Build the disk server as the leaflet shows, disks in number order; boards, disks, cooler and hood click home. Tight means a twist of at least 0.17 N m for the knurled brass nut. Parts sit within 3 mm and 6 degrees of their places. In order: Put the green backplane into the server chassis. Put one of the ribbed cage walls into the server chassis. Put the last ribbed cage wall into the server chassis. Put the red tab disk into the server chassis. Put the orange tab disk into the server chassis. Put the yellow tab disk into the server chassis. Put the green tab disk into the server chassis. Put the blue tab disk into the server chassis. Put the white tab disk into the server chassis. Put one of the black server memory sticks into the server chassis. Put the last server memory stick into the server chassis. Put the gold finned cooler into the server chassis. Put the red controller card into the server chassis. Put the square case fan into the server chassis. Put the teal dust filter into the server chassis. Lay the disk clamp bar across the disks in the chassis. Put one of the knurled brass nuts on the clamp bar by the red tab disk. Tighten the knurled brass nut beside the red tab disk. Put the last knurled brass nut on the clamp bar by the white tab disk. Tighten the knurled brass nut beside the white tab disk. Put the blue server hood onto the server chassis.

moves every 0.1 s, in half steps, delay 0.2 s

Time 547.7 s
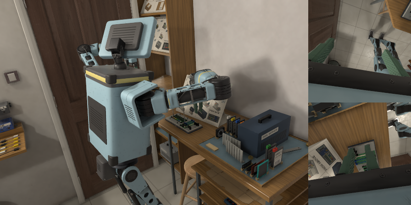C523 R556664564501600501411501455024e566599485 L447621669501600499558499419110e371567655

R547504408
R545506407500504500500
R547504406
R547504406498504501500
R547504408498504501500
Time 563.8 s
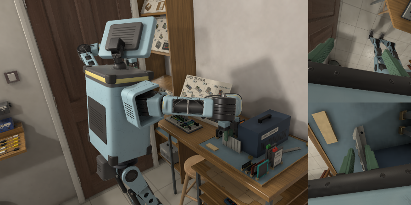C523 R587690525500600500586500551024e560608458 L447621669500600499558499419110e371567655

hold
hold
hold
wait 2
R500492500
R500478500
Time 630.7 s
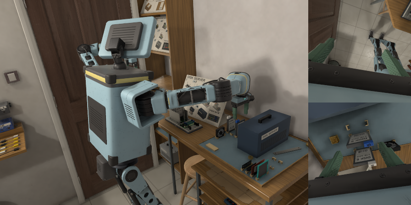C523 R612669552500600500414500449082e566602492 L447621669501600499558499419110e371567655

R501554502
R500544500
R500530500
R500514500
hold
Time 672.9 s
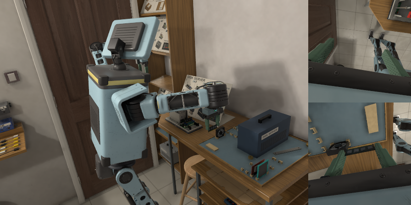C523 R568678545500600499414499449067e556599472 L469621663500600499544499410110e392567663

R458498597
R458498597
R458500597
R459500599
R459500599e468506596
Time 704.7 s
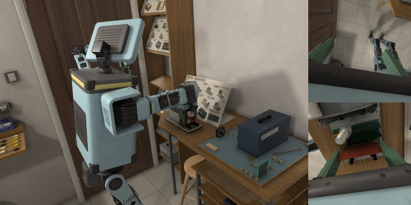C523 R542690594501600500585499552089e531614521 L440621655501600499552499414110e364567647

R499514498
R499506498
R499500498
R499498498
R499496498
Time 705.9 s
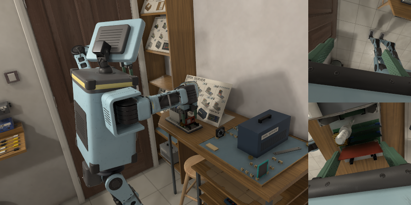C523 R542690593501600500585499552098e531614521 L440621655501600499552499414110e363567647

R501498502
R500480500
R499458498
R508442492
R521438480
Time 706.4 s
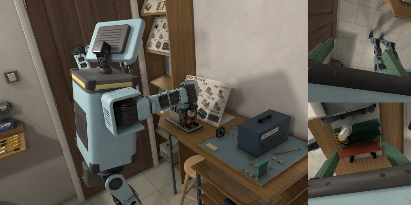C523 R542686593501600500585499552098e532611520 L441621655500600499552499415110e364567647

R544454457
R565474436
R575486427
R575488425501500502488e525488439
R573490426
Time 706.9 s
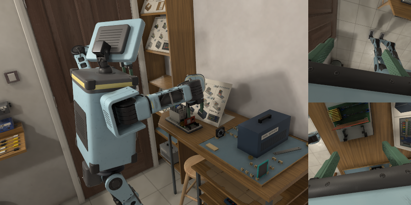C523 R556675581501600500585499552098e539605507 L441621655500600499552499414110e364567647

R573488428500502500482
R573492426
R573490428
R564498439
R549510451
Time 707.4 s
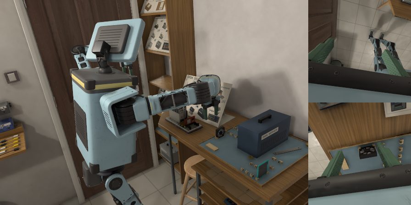C523 R574672562500600500586500551076e543603495 L441621655501600499552499415110e364567647

R527528472498500501500
R513538488
R503528497
R500510500
R500500500
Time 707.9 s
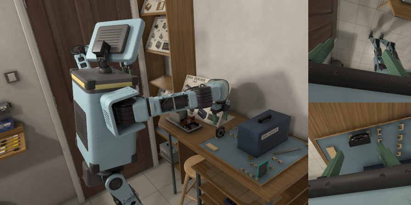C523 R583678553500600499586501552076e544606489 L441621655500600499552499415110e364567647

hold
R500504500
R498524501502502499500
R499546502
R498556501502500499500
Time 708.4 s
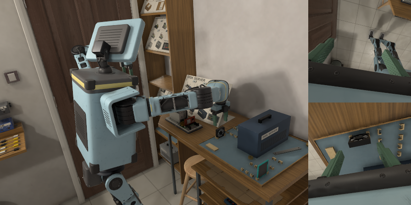C523 R583680553500600500586500551076e544608489 L440621655500600499552499415110e364567647

R500552500
R500540500
R501526502
R500512500
hold
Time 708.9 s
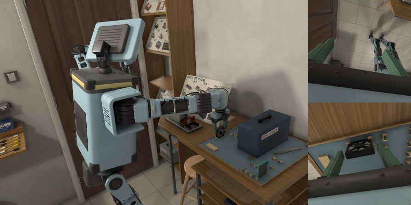C523 R583692553500600501586499551076e544615491 L441621655500600499552499415110e364567647

R500502500
hold
R500500500500500500460
R500500500500500500460
R500500500500500500460
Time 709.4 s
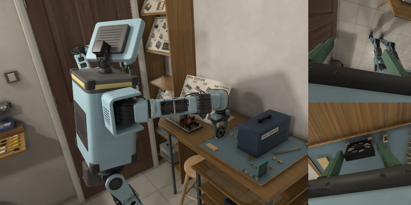C523 R583693553501600501586499551076e543615491 L441621655500600499552499415110e364567647

R500500500500500500460
R500500500500500500490
R500500500500500500490
R500494500500500500490
R500486500
R500474500
R500464500
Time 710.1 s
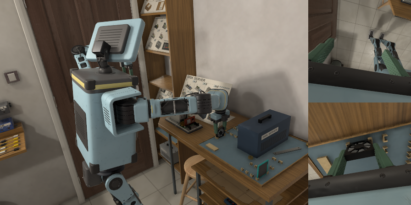C523 R583692553501600501586499551059e544615491 L441621655500600499552499415110e364567647

R500460500
R500462500
R500470500
R500486500
hold
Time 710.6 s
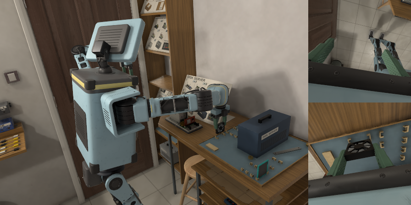C523 R583682553501600501586499551059e544609489 L441621655500600499552499415110e364567647

hold
R475492523
R451486547
R433480564e494480537
R424478571e489478544
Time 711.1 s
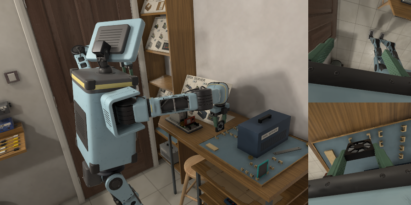C523 R579680557500600501586499551059e544608491 L441621655500600499552499415110e364567647

R423478573
R423478573
R423480573499500502500
R426480570
R439490556
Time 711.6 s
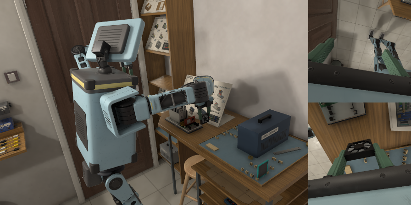C523 R559675576501600500586499551059e540604505 L441621655500600499552499414110e364567647

R455502541
R476518525
R489532511
R495540504
R498538501
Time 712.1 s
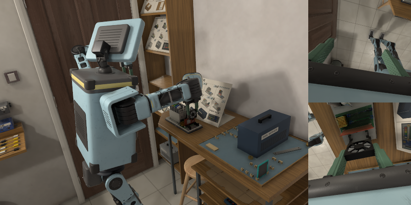C523 R546675588500600500586500551059e535605514 L440621655500600499552499415110e364567647

R500522500
hold
hold
R500506500
R499514502501498498500
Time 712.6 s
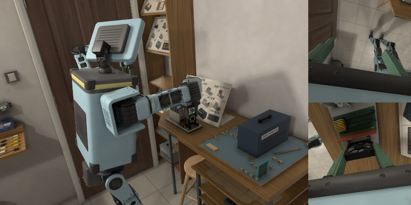C523 R546682588500600500586500551059e535608514 L440621655500600499552499415110e364567647

R499518502
R498516501
R500516500
R500516500
R500522500
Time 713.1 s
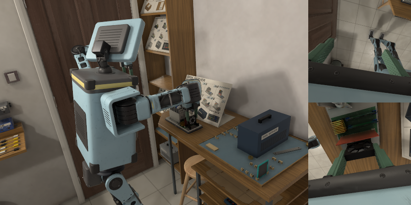C523 R546685588501600501586499552059e535610515 L440621655501600499552499414110e364567647

R502518501
R500514500
R500514500
R500510500
hold
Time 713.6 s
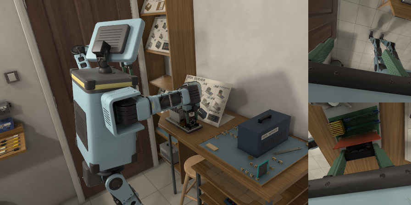C523 R546690588501600501586499552059e534613515 L440621655501600499552499415110e364567647

hold
hold
R500504500
R500500500500500500510
R500500500500500500509
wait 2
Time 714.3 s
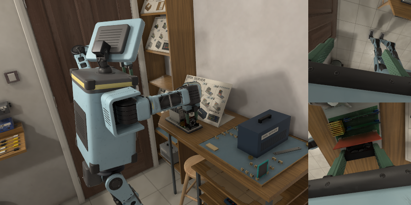C523 R546690588501600500586499552068e534613515 L441621655500600499552499415110e364567647

R502496499
R502476499
R501454498
R506438486
R512436470
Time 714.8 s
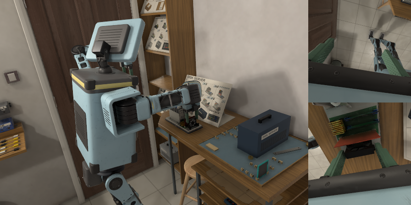C523 R546686588501600501586499552068e535612515 L441621655500600499552499415110e364567647

R528448443
R541466416
R546476404e529472411
R546476404498500501508
R544476405
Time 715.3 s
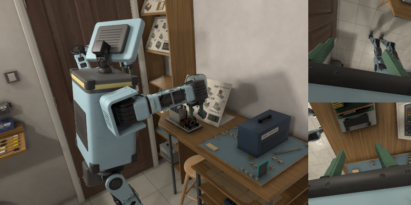C523 R553673574501600501586499552068e541602501 L441621655500600499552499414110e364567647

R544476405500500500508
R546476404
R546476404498500501505
R546476404
R544478405
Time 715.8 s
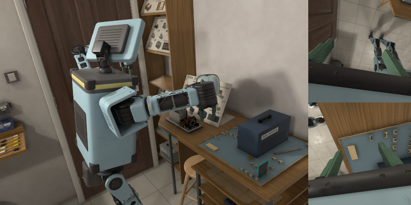C523 R567665545501600501586499552086e545597472 L441621655501600499552499415110e364567647

R546480404
R546482404
R546490404e484496436
R548496404
R548500404
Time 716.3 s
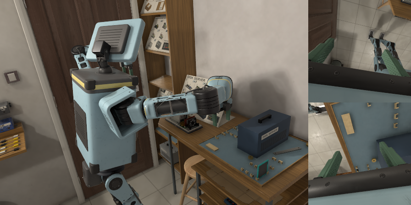C523 R579661518501600500586499552086e542596452 L441621655501600499552499414110e364567647

R546498402
R546500402
R546502402
R548506404
R548510404500502500500e487502477
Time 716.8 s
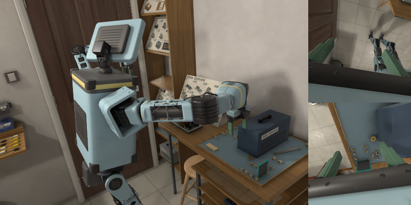C523 R591661494501600500586499552086e538598440 L440621655501600499552499415110e364567647

R546514404e491504484
R545516407500500500500
R538526419
R531530438
R517540464
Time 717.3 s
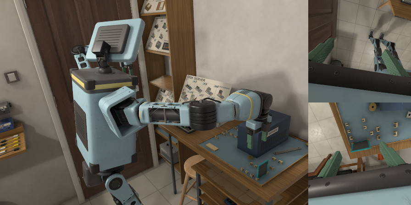C523 R604665466500600501586500551086e535601434 L441621655500600499552499414110e364567647

R508542485
R503528495
hold
hold
hold
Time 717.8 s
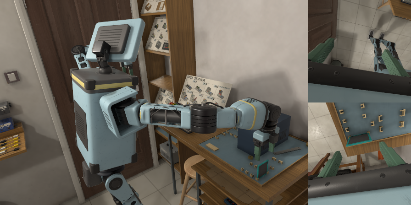C523 R607673461500600500586500551086e536605434 L441621655500600499552499415110e364567647

R498526501
R496552501
R498560501
R500554500
R498542499
R498528501
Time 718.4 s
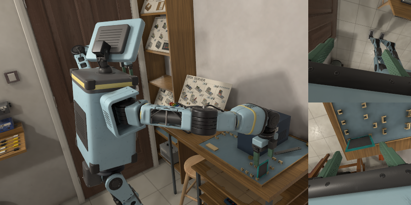C523 R606681461500600500586500551086e536608435 L441621655500600499552499415110e364567647

R501514502
hold
hold
R499500498500502500460
R499500498500502500460
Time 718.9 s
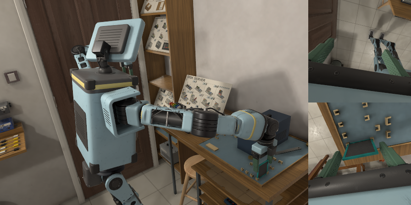C523 R606688461500600500586500551086e537611437 L441621655500600499552499415110e364567647

R500500500500500500460
R500500500500500500490
R500498500500500500490
R500490500500500500490
R500480500
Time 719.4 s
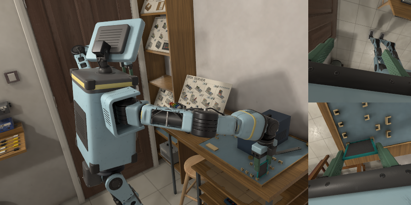C523 R606688461500600500586500551071e537611437 L441621655500600499552499415110e364567647

R500470500
R501462502
R500458500
R500464500
R500478500
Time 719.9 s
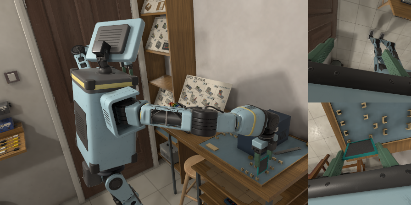C523 R606681461500600500586500551071e536608435 L441621655500600499552499415110e364567647

hold
hold
hold
hold
R485496535e500488500
R468492571
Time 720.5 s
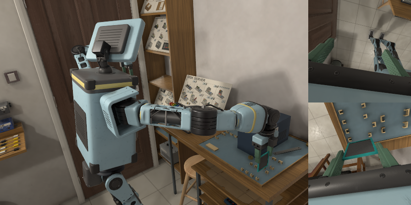C523 R606677461500600500586500551071e536606434 L441621655500600499552499415110e364567647

R456490589
R454488596
R454490596
R454492596
R454492596e516486535
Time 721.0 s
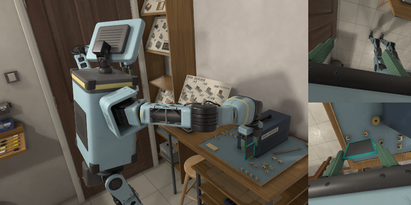C523 R596675481501600500586499551071e536604435 L440621655500600499552499415110e364567647

R454490596
R454488598
R454492596
R456492595
R456490595
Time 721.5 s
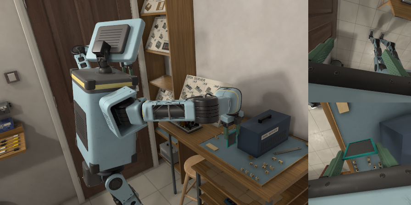C523 R582672510500600500586500551071e541601448 L441621655500600499552499415110e364567647

R454490596
R454490596500498500500e514486573
R454490598
R454490598
R454492596501500502500
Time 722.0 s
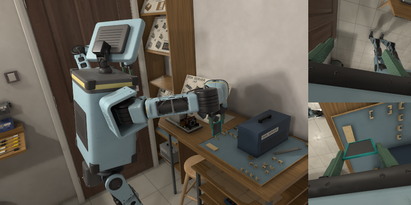C523 R570669537501600500586500551071e545598466 L441621655500600499552499415110e364567647

R454490596
R456490595
R454490596
R454490596
R455492593
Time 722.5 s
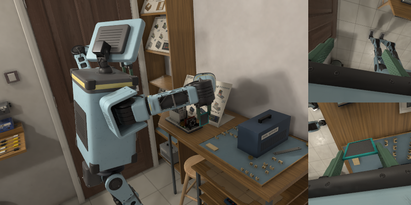C523 R559667561500600500586500551071e545598484 L441621655500600500552499414110e364567647

R462496579500500500500e476498577
R471504562
R484516540
R489530522
R496536509
